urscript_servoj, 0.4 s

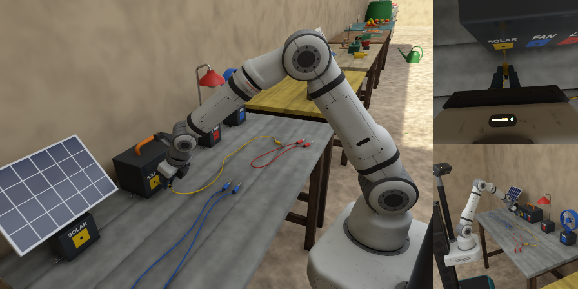R joints -32 28 102 -23 24 38, 615 303 57, 48 11 -87, 22 -97 0, 12. Torso joints 371. Base. Camera -68 696 581, 65 -60 -46, -71 -70 -8
servoj([-0.5565, 0.4812, 1.7802, -0.4041, 0.4229, 0.6624])
rq_move(226)
set_torso([0.371])
set_base([0.000, 0.000, 0.0000])

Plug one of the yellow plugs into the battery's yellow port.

servoj([-0.5430, 0.5257, 1.7051, -0.3678, 0.4458, 0.6126])
rq_move(254)
